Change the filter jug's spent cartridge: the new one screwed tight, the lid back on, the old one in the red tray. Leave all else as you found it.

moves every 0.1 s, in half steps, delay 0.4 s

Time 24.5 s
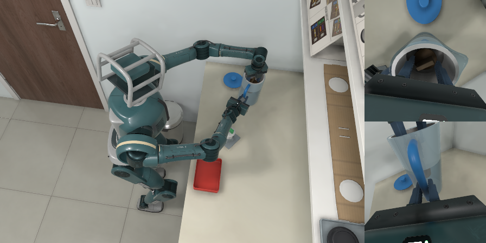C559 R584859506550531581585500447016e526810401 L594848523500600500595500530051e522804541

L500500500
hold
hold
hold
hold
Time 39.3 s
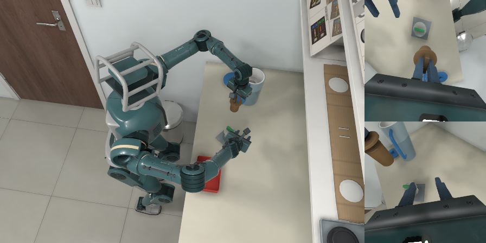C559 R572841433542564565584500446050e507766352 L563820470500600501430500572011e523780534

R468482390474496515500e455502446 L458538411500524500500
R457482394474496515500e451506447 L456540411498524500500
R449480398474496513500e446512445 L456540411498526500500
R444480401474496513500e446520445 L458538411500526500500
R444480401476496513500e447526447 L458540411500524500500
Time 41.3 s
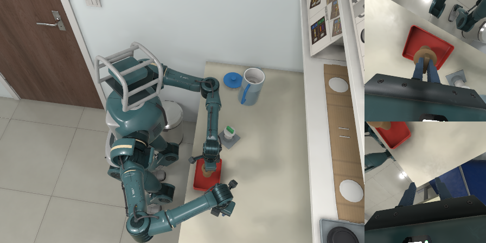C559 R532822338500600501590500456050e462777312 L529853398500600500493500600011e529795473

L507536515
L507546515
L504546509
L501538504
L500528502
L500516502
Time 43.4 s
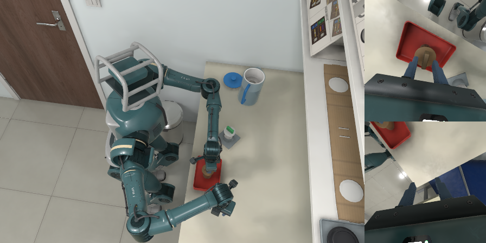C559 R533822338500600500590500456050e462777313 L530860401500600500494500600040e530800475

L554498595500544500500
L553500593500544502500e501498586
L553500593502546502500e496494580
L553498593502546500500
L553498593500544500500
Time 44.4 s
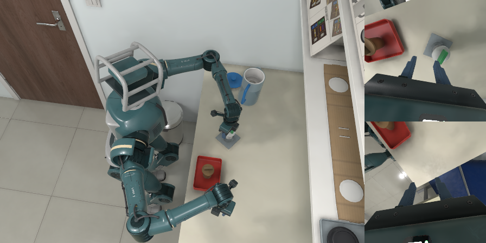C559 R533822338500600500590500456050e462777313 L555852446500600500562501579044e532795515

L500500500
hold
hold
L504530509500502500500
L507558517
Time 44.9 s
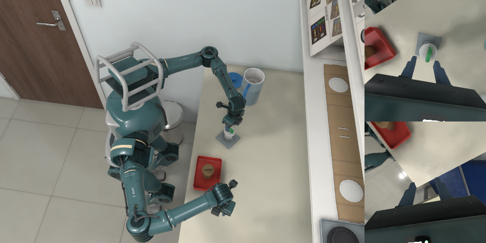C559 R533822338500600500590500456050e462777313 L560852453500600500571500571044e530796522

L507562513500502500500e499524504
L503548505500502500460e500514500
L500528500500500500460
L500512500500498500460
L500502500500500498467
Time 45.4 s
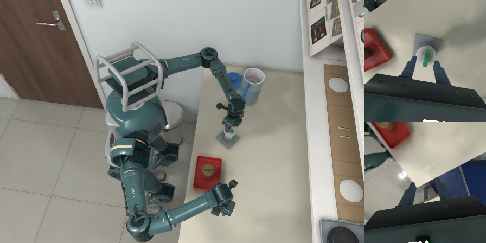C559 R533822338500600500590500456050e462777313 L561860455499600500572500570044e530799523

L500500500
L500500500500500500500
hold
hold
hold
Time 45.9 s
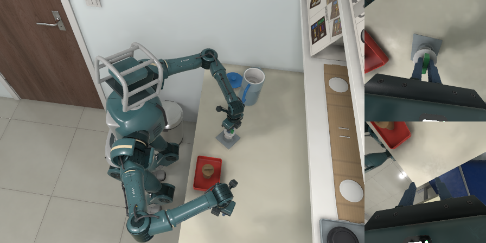C559 R533822338500600500590500456050e462778313 L561865456500600500572500569012e530802523

R508508531506500499500 L500470500500484500500
R519516566513502495500e518488507 L500438502500466500500
R526520591518502490500 L507414513500452500500
R529522604522502487500 L513408524500444500500
R530524608524502487500 L522410540500440500500
R530524610524502489500e536494515 L530414557500440500500
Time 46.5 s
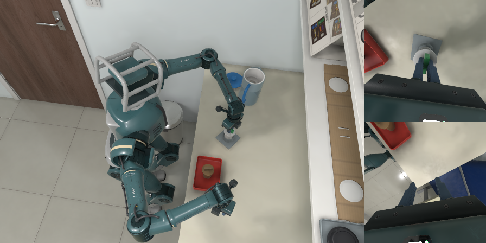C559 R533823341501600502590500456050e463777313 L561863455500600500569500573011e530801523

R530524610524502489500e540492518 L536420568500440500500
R532524610522502487500e545498520 L537424572502440500500
R532524610524502487500e545500522 L537424572502440500500
R532522610524502487500e548500525 L539424572500440500500
R530522610524502487500e551502529 L539424574500440500500
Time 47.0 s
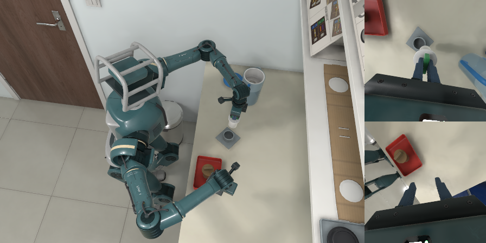C559 R541829367510597521589500454050e471775316 L565840464500600500525500597011e527790529

R532522610524502487500 L539426574502440500500
R532522610524502485500 L540430576502440500500
R532522610524504485500 L542438579500440500500
R532522610524502487500 L544456587500440498500e494476499
R532522608524502487500 L547476591502440498500e497482496
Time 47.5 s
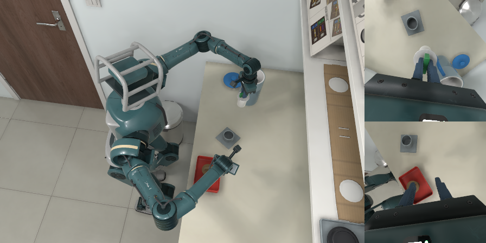C559 R549835397521589540588501453050e484775323 L575819484500600499469500595011e523782535

R534520608522504486500 L549498592502440500500e500496492
R533520606522504486500 L546516587502444500500e508506488
R534520608524502485500 L537522572502454500500e509508486
R532522608524500485500 L527518552502468498500
R529522606522502487500 L515510526502484498500
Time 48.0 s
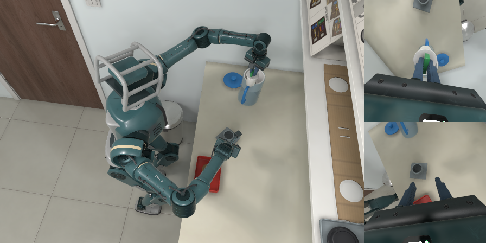C559 R556841423530577556587501451050e500777335 L585806504500600499426500568011e521775534

R533518606522504487500 L506504509500494500500
R535518603524504485500 L502500500
R535520603523504483500e519626566
R535520603522504486500e509616578
R532518600522504486500e498612584
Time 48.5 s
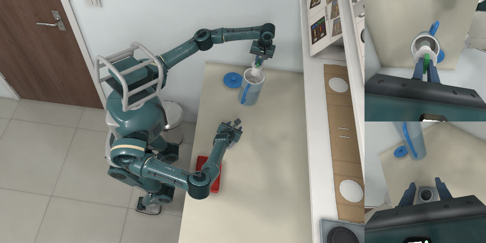C559 R565847455540559570587501450050e514787353 L594809523500600500405500531011e523777532

R527518582518504488500e488598574
R520514559512502489500e485572558
R513508532507502493500e486546533
Re490526512
hold
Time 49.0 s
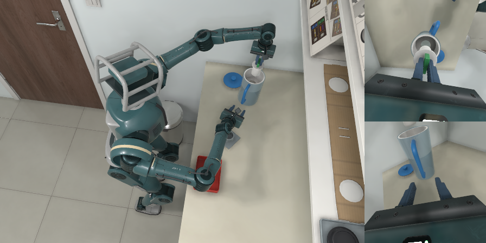C559 R573852484548538579586501448050e518818371 L594810523500600500405500531011e523777531

Re496510501
hold
hold
hold
R509508523 L498522500
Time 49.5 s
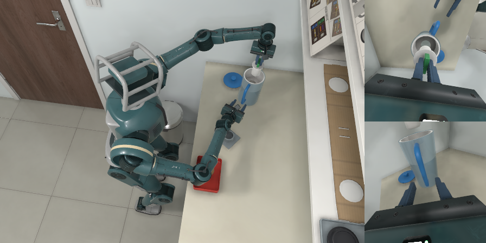C559 R575854492550531581585500447050e516828379 L594809523500600500405500531011e523777531

R517514544 L496546503
R523518555 L497566505
R527520552 L498568500
R525518542 L498558498
R521512533 L500542498
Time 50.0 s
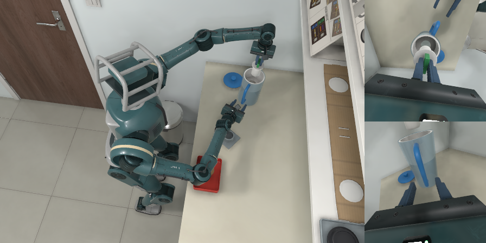C559 R575854492550531581585500447050e516829381 L594810523500600500405500531011e523778532

R512506518 L500522500
hold
hold
R500500500500500500460
R500502500500500500460
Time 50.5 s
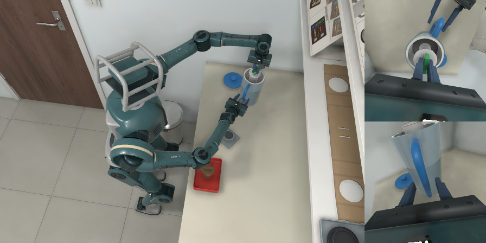C559 R582859505550531581585500447050e516825398 L594826523500600500405500531011e522785538

R500500502500500500460 L500500500
R500500500500500500463
hold
hold
hold
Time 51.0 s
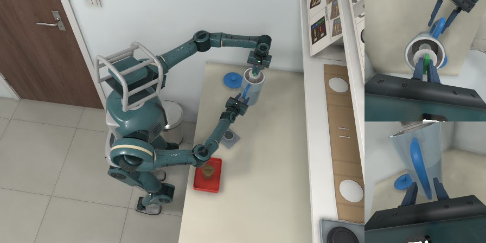C559 R583859507550531581585500447041e516825400 L594828523500600500405500531011e522786538

hold
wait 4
L500514500
L500528500
L498530500
L498522500
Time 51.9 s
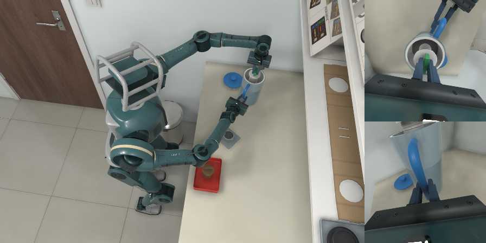C559 R583859507550531581585500447016e516824400 L594828523500600500405500531011e522786538

L500512502
hold
hold
hold
L500518498e498500502
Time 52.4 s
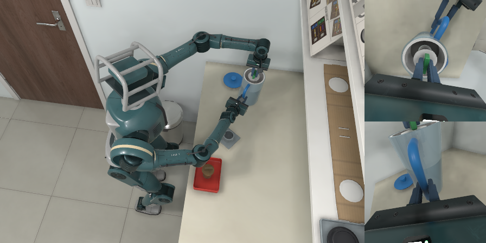C559 R583859507550531581585500447016e516825400 L594833523500600500405500531011e521789540

L500540498
L498550500
L498550502
L500540500
L500528500500506500500
L500514500500530500500
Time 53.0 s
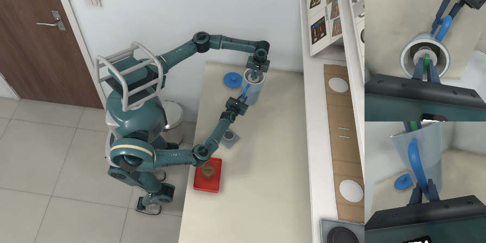C559 R583859507550531581585500447016e516825400 L594838523500600500405500531011e521790540

L500506500500558500500
L500504500500584500500
L498504500500600500500e500496502
L498504500500606500500
L498504500500608500500
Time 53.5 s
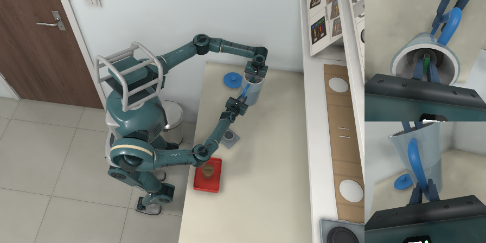C559 R583859507551531581585499447016e516825400 L594847523500600500406500535011e521794541

L500504500500608502500
L500504500500610502500
L498504500500610500500e500496502
L498504500500608500500
L498504498500608502500
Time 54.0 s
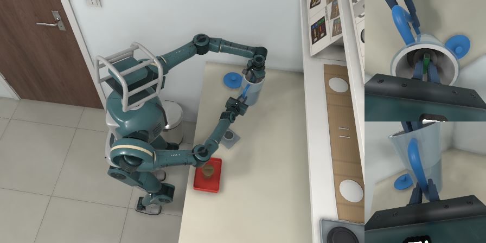C559 R583859507551531581585499447016e516825400 L594847523500600500471500596011e521794541

L500504500500610502500
L498504500500610502500
L498504500500608500500e500500502
L498502498500606500500
L498504498502604502500
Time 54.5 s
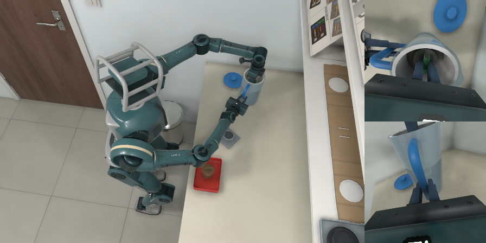C559 R583859507551531581585500447016e516825400 L594847523500600500564500576011e521794541

L500504498502586502500
L498504500500558502540
L498504500500502500540
L500502500500446500538e498494500
L500498500500408500500
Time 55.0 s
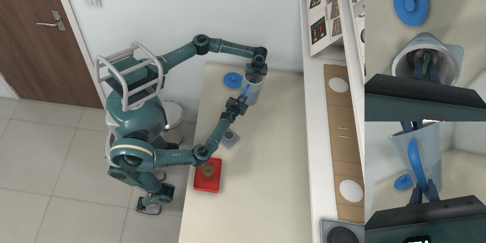C559 R583859507551531581585500447016e516825400 L594847523500600500599500489011e521795541

L500498500500390500500
L500500502500384500500
L500500500500382500500e498498500
L500500498500382500500
L500500500500382500500
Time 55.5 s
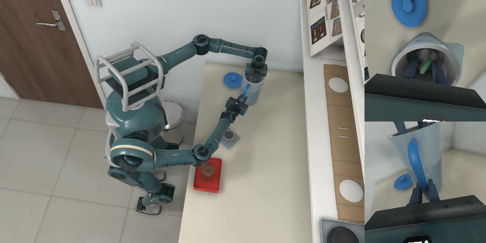C559 R583859507551531581585500447016e516825400 L594848523500600500600500502041e521795541

L500502500500382500500e502496498
L500500500500382500500
L500498500500382500500
L500500500500384500500
L500500500500384498500e500496502
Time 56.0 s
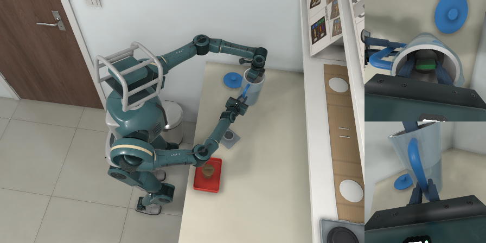C559 R583859507551531580585500447016e516824400 L594848523500600500545500589052e521795541

L498500500500386498460
L498500500500404500460
L500502500500434500460
L502500500500494500462
L500500502500554500500e498492500
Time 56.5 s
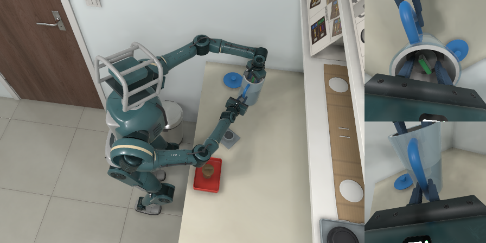C559 R583859507551531580585500447016e516825400 L594848523500600500451500587052e521795541

L500500500500592500500
L500500500500610500500
L500500500500616500500
L500500500500618500500
L500500500500618500500e502500500
